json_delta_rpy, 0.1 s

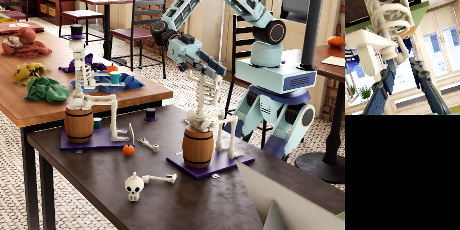R 603 317 343, -5 97 -23, -100 -4 5, 33. Base. Camera 1569 1392 741, -56 -75 -36, -81 59 4

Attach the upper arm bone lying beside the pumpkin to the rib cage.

{"arm": {"grip": 0.36}}
